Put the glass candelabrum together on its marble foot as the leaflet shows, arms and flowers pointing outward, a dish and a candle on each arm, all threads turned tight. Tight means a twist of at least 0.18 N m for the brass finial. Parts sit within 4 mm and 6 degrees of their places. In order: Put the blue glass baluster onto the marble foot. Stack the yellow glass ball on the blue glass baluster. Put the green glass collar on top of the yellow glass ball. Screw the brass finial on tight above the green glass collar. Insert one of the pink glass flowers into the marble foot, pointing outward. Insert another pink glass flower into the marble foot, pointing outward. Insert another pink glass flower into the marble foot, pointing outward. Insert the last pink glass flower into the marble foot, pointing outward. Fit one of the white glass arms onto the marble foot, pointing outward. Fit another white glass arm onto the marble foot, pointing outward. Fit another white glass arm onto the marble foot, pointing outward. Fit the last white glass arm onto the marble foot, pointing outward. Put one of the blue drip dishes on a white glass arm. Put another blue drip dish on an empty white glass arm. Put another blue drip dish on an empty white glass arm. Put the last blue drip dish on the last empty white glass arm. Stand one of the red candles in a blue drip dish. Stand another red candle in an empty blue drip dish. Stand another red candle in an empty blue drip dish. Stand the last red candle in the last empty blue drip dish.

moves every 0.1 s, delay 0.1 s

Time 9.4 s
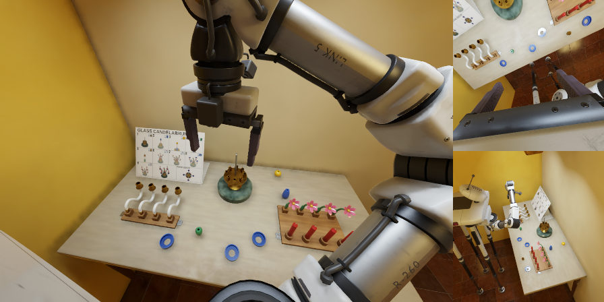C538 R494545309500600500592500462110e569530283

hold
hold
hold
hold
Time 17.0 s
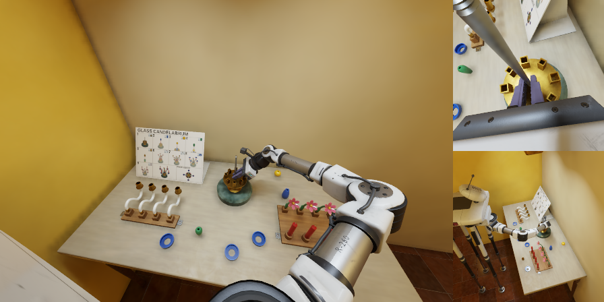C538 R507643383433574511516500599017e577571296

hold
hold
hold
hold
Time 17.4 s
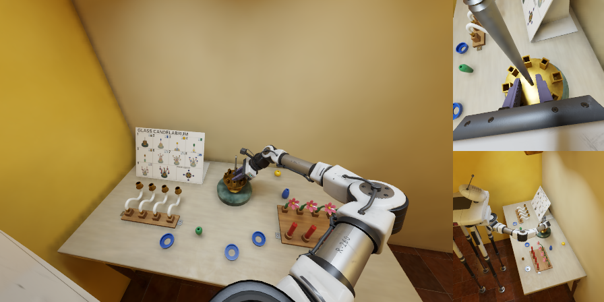C538 R507643383433574511516499599029e577571296

R506494500
R513487499
R521479497
R527475496499500499530
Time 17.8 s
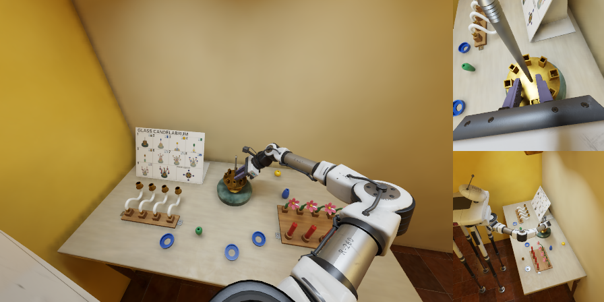C538 R511639382433574511516499599029e578570295

R534476495499499495500
R542482493499497490500
R549496491498493481500
R555509490497490472500
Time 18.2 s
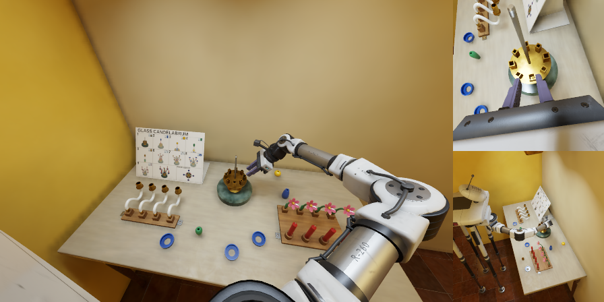C538 R527631380442581508513499599032e580562290

R556516491497489467500
R557518491499489465500e488476506
R558517491501489465500e495489502
R557517492502489466500e502500497
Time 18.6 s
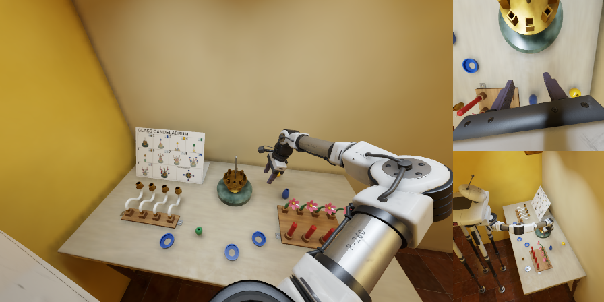C538 R551637375485599500497500600059e575550291

R553517494503490468500e506508495
R546517496504491471500e506509496
R535519497504493478500e502506500
R523521498503494485500e499503503
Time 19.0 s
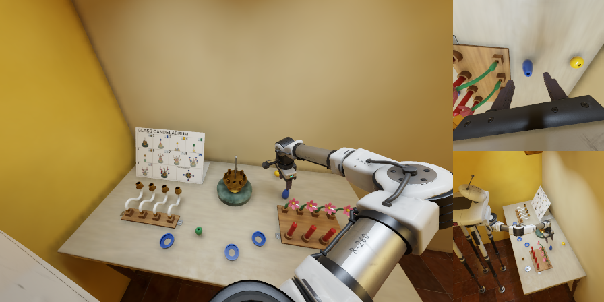C538 R572643373528596504483500599059e577552290

R512520499502497491500e499506505
R505517500501499496500
R501510499
hold
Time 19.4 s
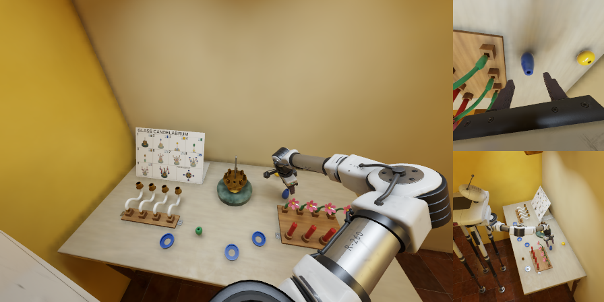C538 R577651372538592508480500598059e577554291

R500500500
hold
R500502500
R500509502500500499500
R500516503501500499500
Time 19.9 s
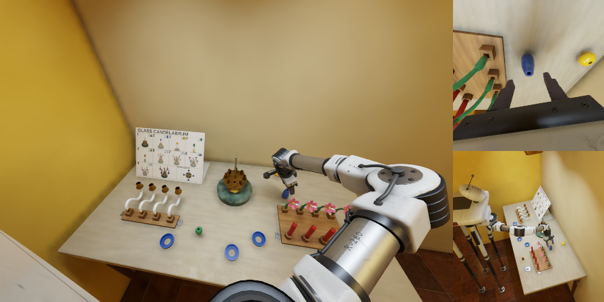C538 R577652372538592508480500598059e577555291

R500524502
R500528501
R500526500
R500522500
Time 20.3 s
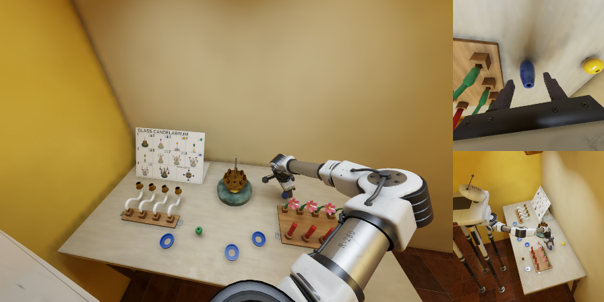C538 R577661373539592508480500598059e577561294

R499516500
R499512500
R500505500
hold
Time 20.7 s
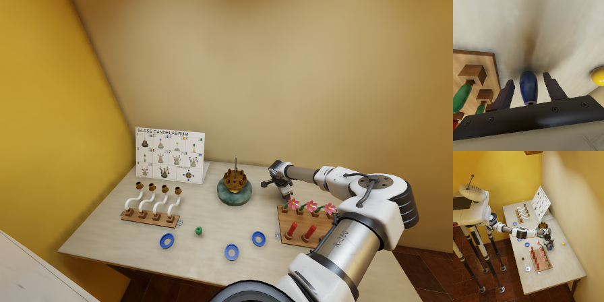C538 R577668373539592508480500598059e576565296

hold
R500500500500500500460
R500500500500500500460
R500500500500500500460
hold
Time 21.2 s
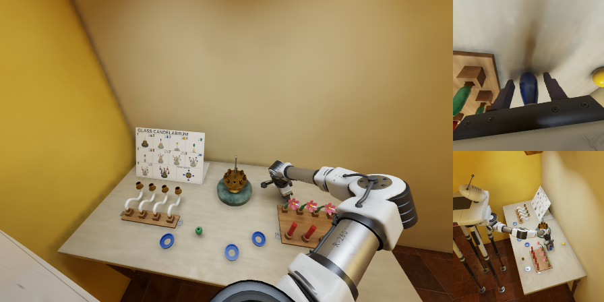C538 R577669373539592508480500598053e576566296

R500500500500500500460
R500500500500500500464
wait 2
R499491500
R497480500500499500500
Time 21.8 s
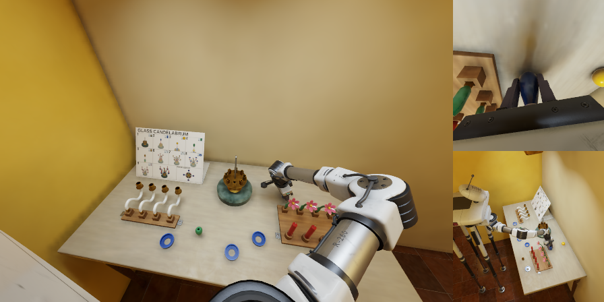C538 R577669373539592508480500598035e576566296

R490469501500496500500
R481463501500493500500
R471456502500490500500e499478492
R464453502500488500500e499481492
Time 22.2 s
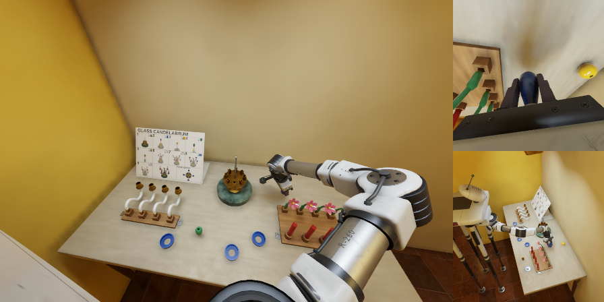C538 R573657373538592511474499597035e576558293

R460452503500486500500e498483494
R458452503500486500500e499488495
R457452503500486500500e501497497
R456453503499486500500e499499501
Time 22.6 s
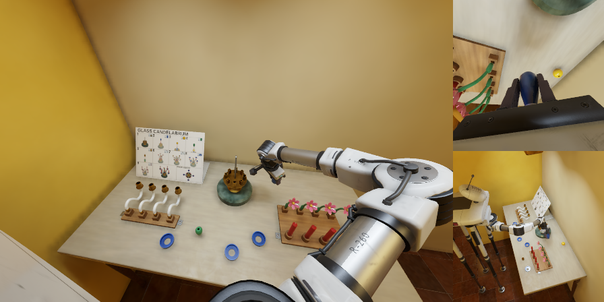C538 R556636375536592518456499590035e576550290

R456454504499485500500e497502506
R455454504500485500500e493495508
R454455504500485500500e492499512
R454457505500485500500e489499515
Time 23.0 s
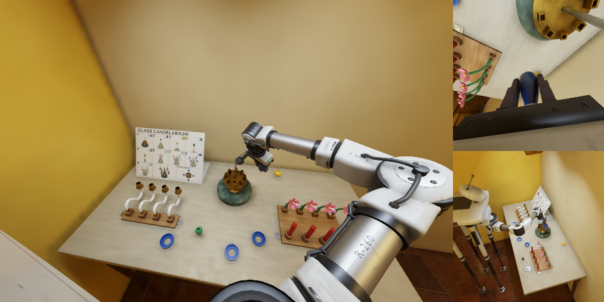C538 R537617376531592525438500578035e575550291

R453463506500486500500e484493517
R454468506499486500500e481489518
R459479505499488500500e482492517
R466491504500490500500
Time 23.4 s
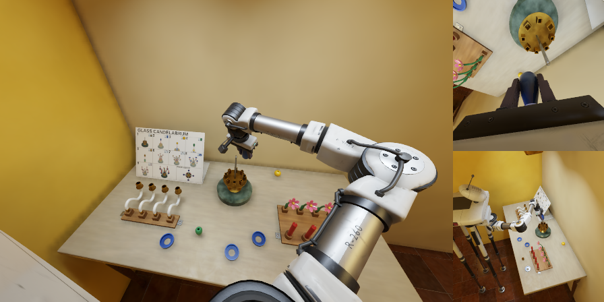C538 R517600378525592530422501563035e568547299

R479503503500494500500
R490510502500497501500
R497509501
hold
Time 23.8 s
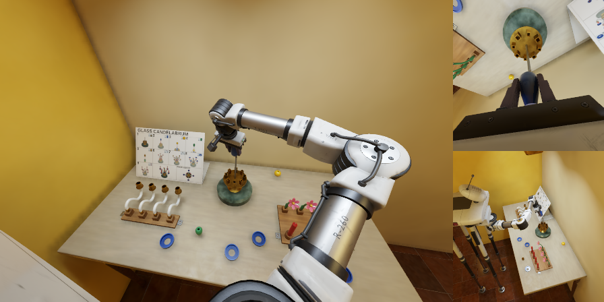C538 R507600380522592532416501555035e564547303

hold
hold
R503501505
R506503510
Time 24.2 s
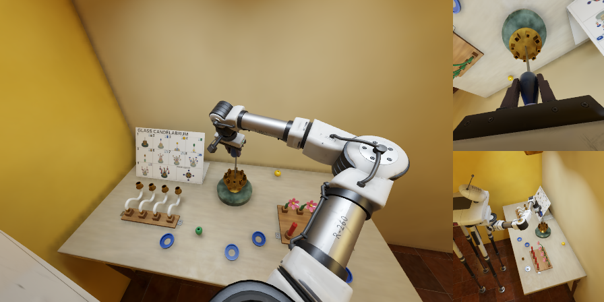C538 R507601380521592532416500555035e564547304

R506504510
R504505507
hold
R501501501
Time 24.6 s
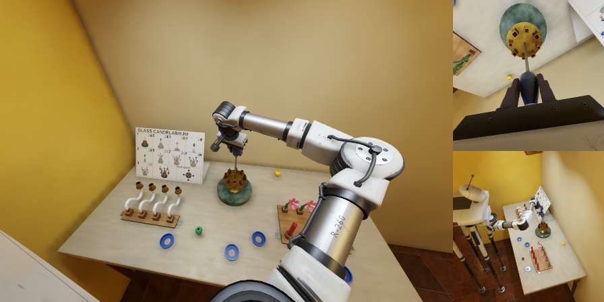C538 R509603384521592532416500555035e564549304

hold
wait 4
R499502500
R499504500
R500506500
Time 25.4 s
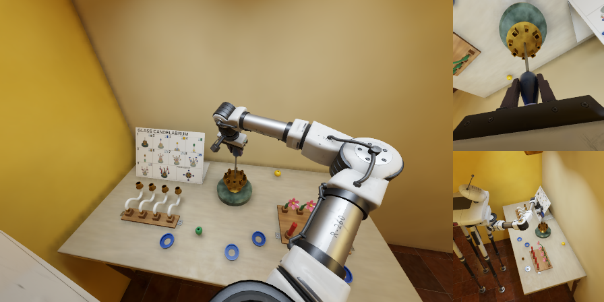C538 R509603384521592532416500555035e564549305

R500506500
R500505500
R500505500
hold
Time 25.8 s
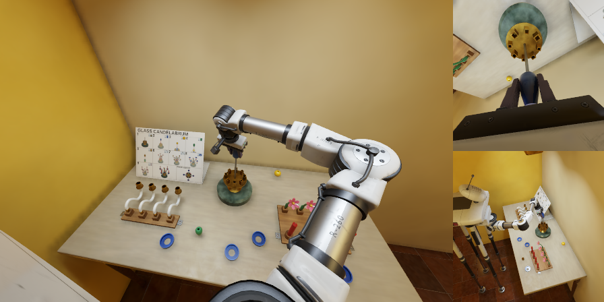C538 R509606384521592532416500555035e564550305

R500500500
hold
hold
hold
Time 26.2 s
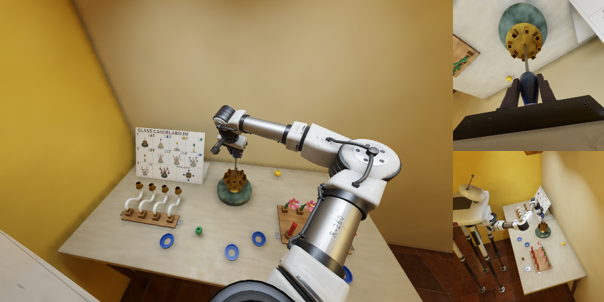C538 R509606384521592532416500555035e564550305

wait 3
R500500500
R500501500
R500502500
hold
R499501500
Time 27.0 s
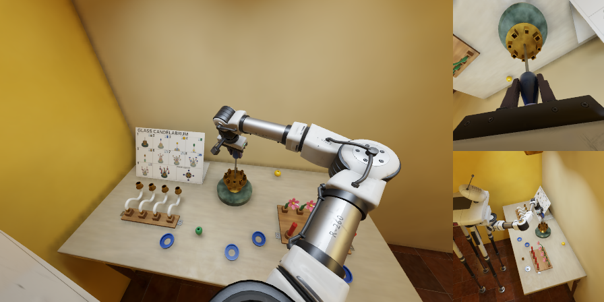C538 R509606384521592532416500555035e564551305

R499501499
R500501499
R500501499
R500501499
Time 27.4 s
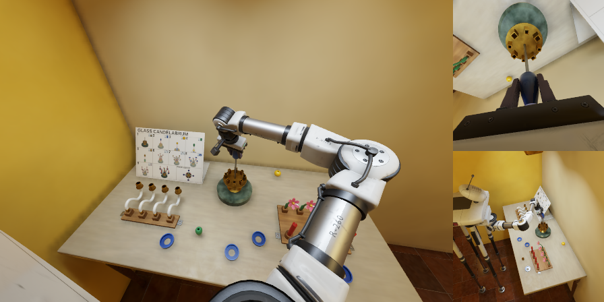C538 R509607384521592533416500555035e564551305

R501501499
hold
R501500500
R500500500
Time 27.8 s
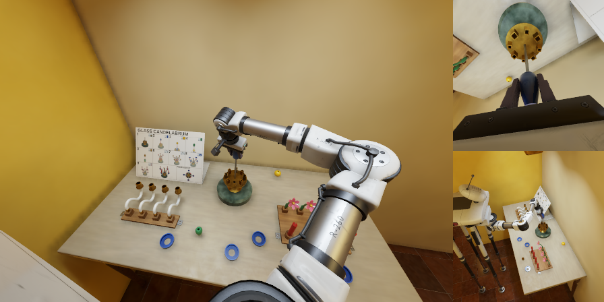C538 R509607384521592533416500555035e565551305

R500501500
hold
hold
hold
R500505499
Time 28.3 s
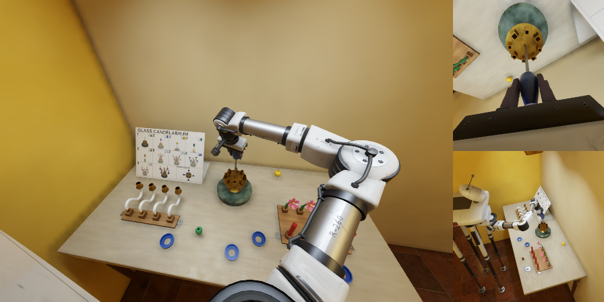C538 R509608384521592532416500555035e565551305

R500513499
R500521500
R500525500
R499526499
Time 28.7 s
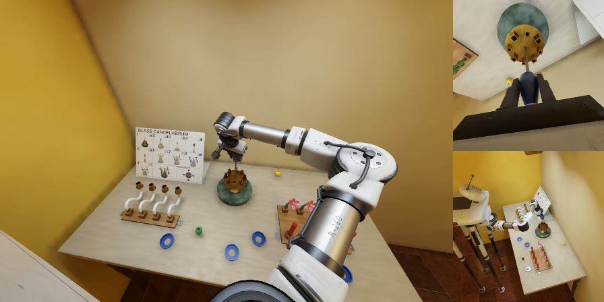C538 R509613384521592533416500555035e565553305

R499526499
R500527499
R500526500
R499526500
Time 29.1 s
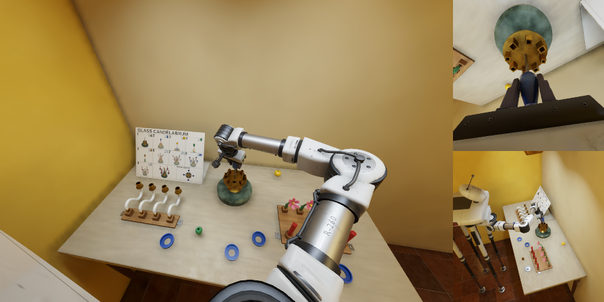C538 R509624384522592533416500555035e565559307

R500526500
R500525500
R500524500
R500520500
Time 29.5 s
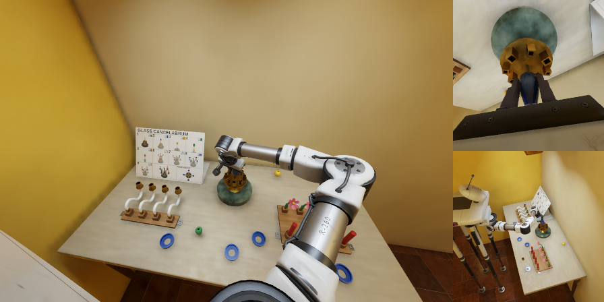C538 R509635384521592532416500555035e565564309

R499514500
R499507500
R500503499
hold
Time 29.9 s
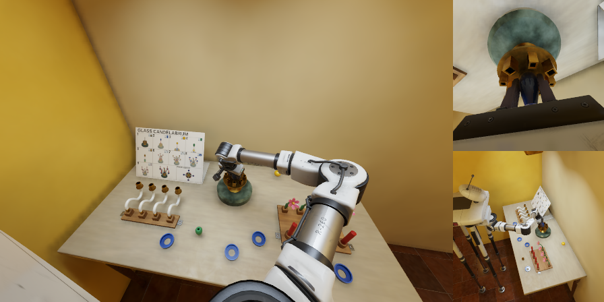C538 R509642384522592532416500555035e565568310

hold
R500499500500500500500
R500500500500500500510
R500500500500500500509
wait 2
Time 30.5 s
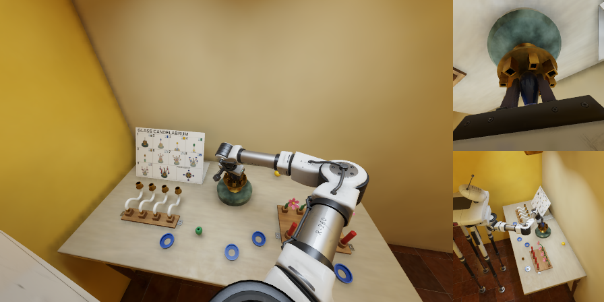C538 R509642384522592533416500555040e565568309

hold
hold
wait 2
R499491499
R498480498
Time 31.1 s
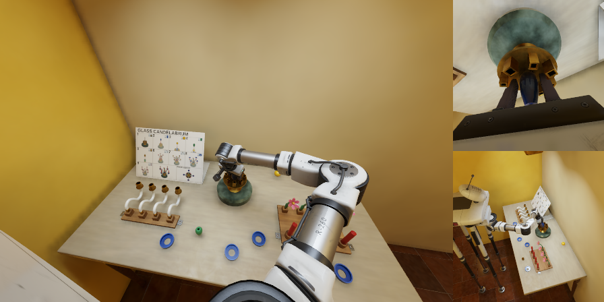C538 R509642384522592533416500555044e565568309

R498468497
R498460496
R498452495
R498448494
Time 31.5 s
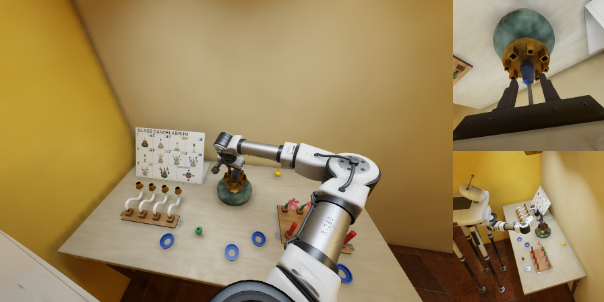C538 R508627382521592533416500555044e565562308

R497447494
R499449497500500500521
R514463510501499501500
R531482523501498502500
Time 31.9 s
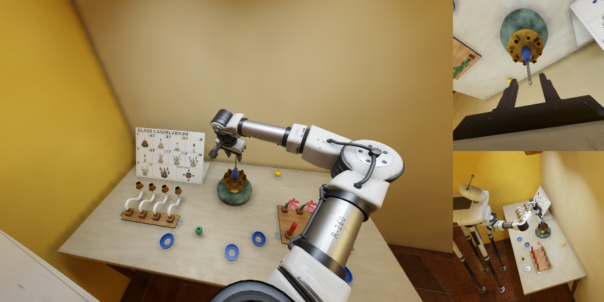C538 R508605381521592533416499554044e565550304

R543504530501497502500
R547520531501497501500
R548530528500497501500
R548534524500496501500
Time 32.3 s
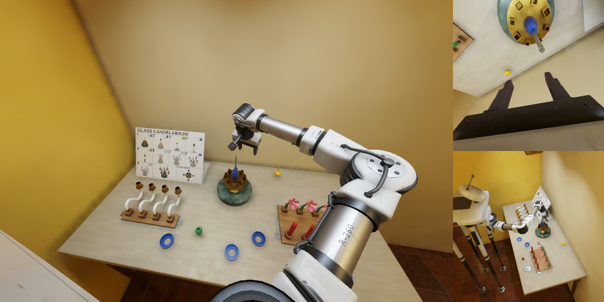C538 R526608393517592535414497551065e570554301

R548537521500496500500
R547538519499496499500
R546538519499496500500
R546539519499496500500
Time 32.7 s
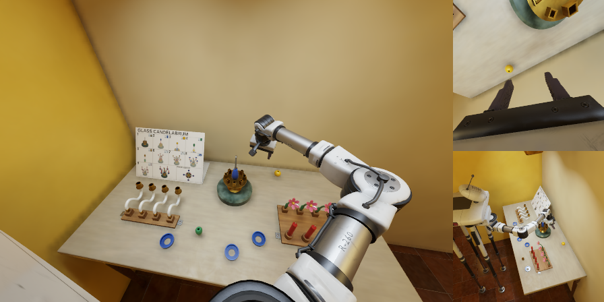C538 R546623402515593534411498546065e574564299

R547540518499496499500
R545541518499496499500
R542540516499496499500
R538539515499497499500
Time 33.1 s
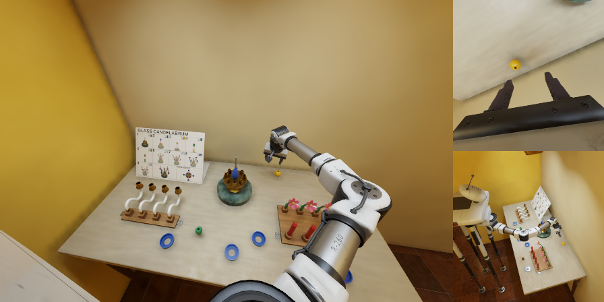C538 R566640409513594533409499541065e574575301

R529535511499498499500
R519531507500498500500
R510524505
R505518502
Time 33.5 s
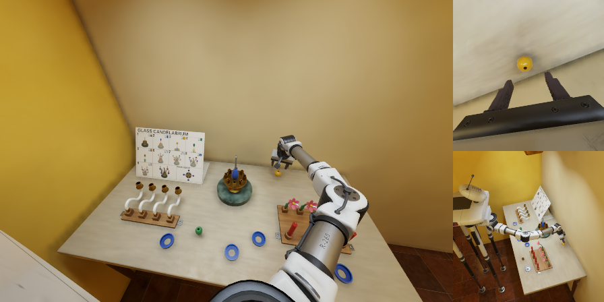C538 R577654413512594532407499537065e570585305

R501510501500500499500
hold
hold
hold
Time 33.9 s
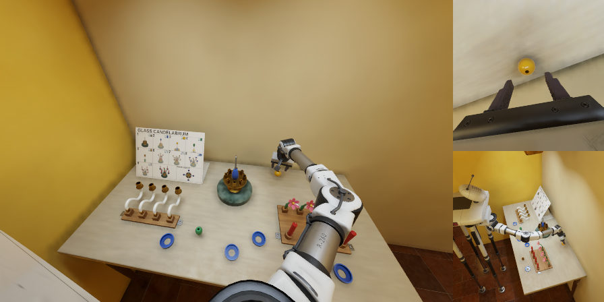C538 R578657413513594532407500537065e569587305

R500510500
R500519500
R499525500
R500524499
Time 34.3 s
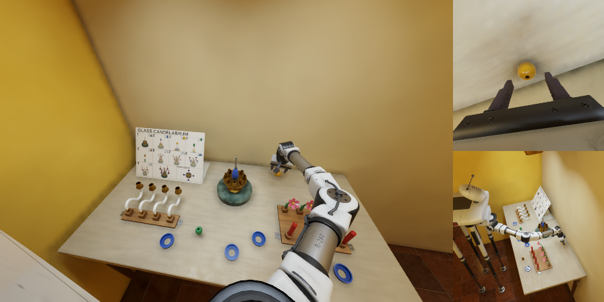C538 R578663413513594532407500537065e568589306

R500519499
R501512500
R500506500
hold
